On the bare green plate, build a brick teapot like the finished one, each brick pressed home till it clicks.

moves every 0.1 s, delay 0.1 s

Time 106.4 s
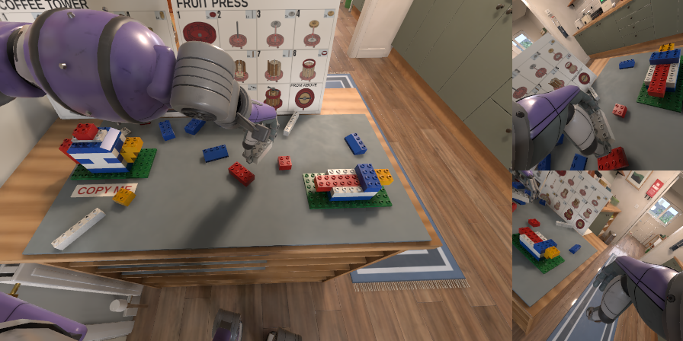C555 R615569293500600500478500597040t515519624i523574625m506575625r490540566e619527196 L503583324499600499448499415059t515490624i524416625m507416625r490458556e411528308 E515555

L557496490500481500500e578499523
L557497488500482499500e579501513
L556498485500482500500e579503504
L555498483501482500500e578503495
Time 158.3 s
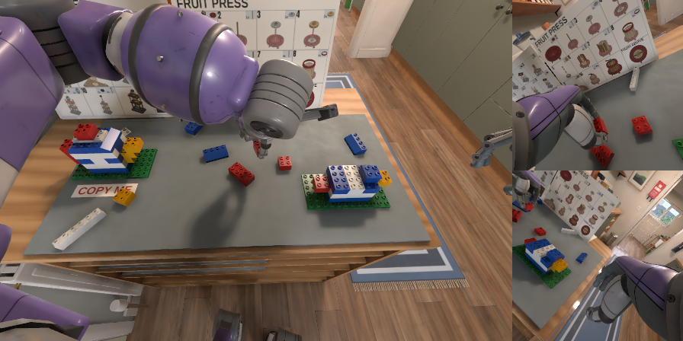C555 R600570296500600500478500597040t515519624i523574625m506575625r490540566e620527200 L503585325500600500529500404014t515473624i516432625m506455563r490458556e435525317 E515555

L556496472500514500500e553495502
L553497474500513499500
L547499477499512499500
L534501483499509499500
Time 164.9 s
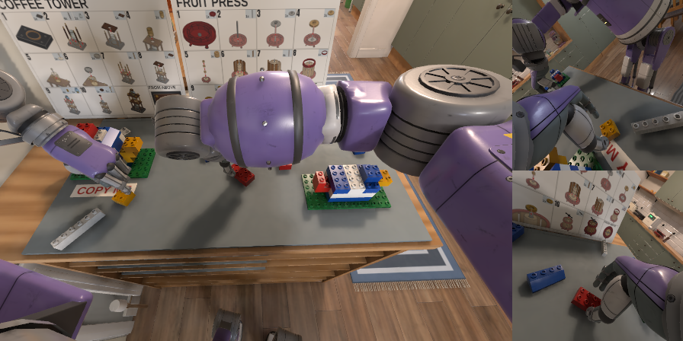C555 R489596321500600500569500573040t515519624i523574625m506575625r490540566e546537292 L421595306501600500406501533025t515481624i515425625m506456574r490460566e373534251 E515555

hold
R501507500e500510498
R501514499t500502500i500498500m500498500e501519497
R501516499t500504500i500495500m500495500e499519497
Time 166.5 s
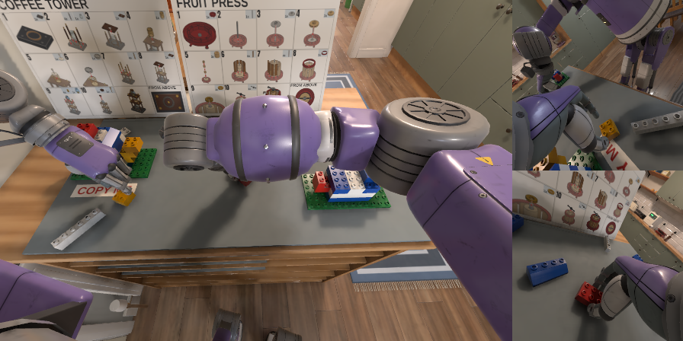C555 R490601320500600500568500573027t515525624i523567625m506567625r490540561e546546290 L421596306500600500406500533025t515481624i515425625m506456574r490460566e373534251 E515555

R508479498500497499500m500491497r500501497
R516478497501492499500e522483501
R531478494501486500500e542467499
R544478491500481500500t502518495r500501498e557455493
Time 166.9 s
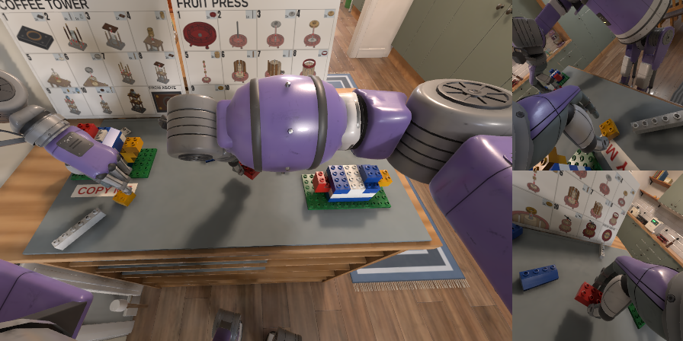C555 R495592319500600501562499578027t515525624i523566625m507567625r490541558e551541291 L421596306501600500406500533025t515481624i515425625m506456574r490460566e373534251 E515555

R553478489499478500500e568459482
R555479488499476500500e574471469
R556481487499475500500r500501499e575485457
R555484488499476500500e571494447
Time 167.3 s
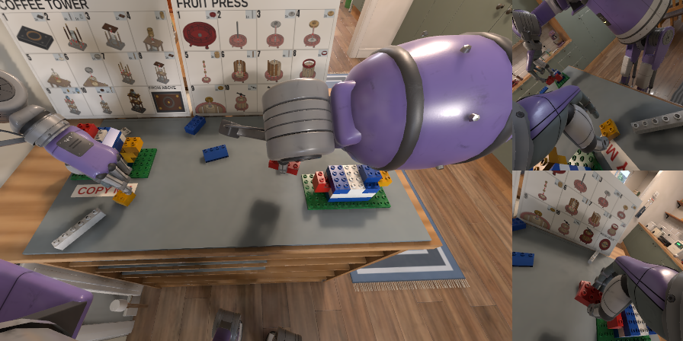C555 R518583314500600501531499595027t515525624i523566626m507567625r490542556e580524283 L421596306501600500406500533025t515481624i515425625m506456574r490460566e373535251 E515555

R550489490500479500500e561497443
R544492491500481500500 L500500500e500502499
R529497494500488500500 Le500503499
R515500497500494500500
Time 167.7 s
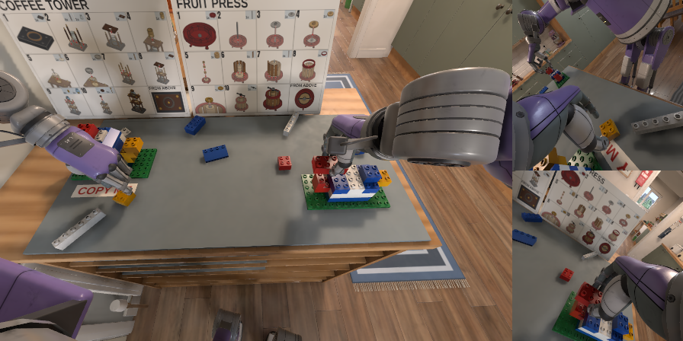C555 R538579310500600501502499600027t515525624i523566626m506567625r490543556e607522259 L421596306500600500406500533025t515481624i515425625m506456574r490460566e373534251 E515555

R506505499
R502509500
R501507500
hold
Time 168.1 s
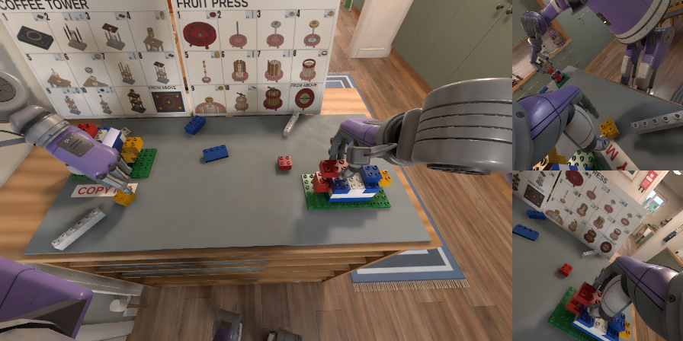C555 R541581309500600501498499600027t515525624i523566626m506567625r490543556e611524253 L421596306500600500406500533025t515481624i515425625m506456574r490460566e373535251 E515555

hold
hold
hold
R500505501500499500500
R500509501
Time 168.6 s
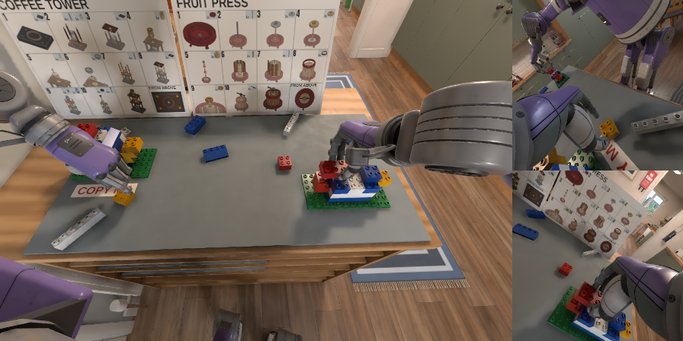C555 R541581309500600501498499600027t515525624i523566626m506567625r490543556e611524253 L421596306500600500406500533025t515481624i515425625m506456574r490460566e373535251 E515555

R500510501
R500508501
R500506500
R500505500
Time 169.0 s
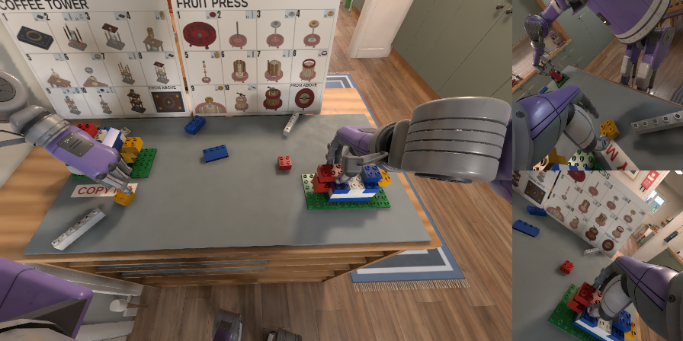C555 R541585310500600501497499600027t515525624i523566626m506567625r490543556e610526254 L421596306500600500406500533025t515481624i515425625m506456574r490460566e373535251 E515555

R500503500
hold
hold
R500500500
R500499499
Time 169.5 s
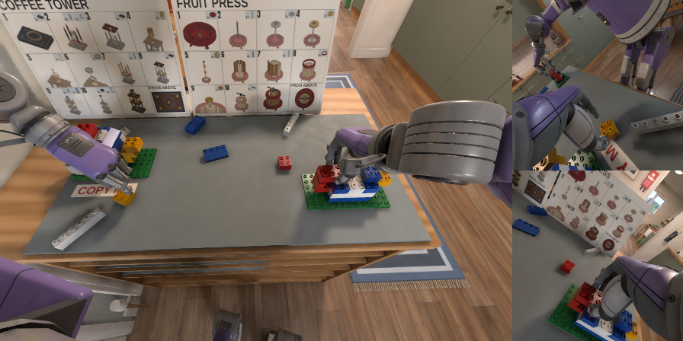C555 R540586310500600501497499600026t515525624i523566626m507567625r490543556e610527254 L421596306500600500406500533025t515481624i515425625m506456574r490460566e373535251 E515555

R500499499500501500500
hold
R500501500
R500503500
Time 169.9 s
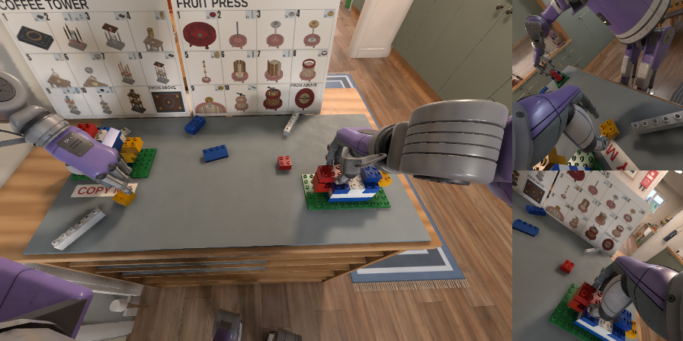C555 R540585309500600501498499600027t515525624i523566626m506567625r490543556e610527254 L421596306500600500406500533025t515481624i515425625m506456574r490460566e373535251 E515555

R500503500
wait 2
R500504500t503528490i498485495m499487495
R500506500t504537484i498480492m499482492
R500509500t504538484
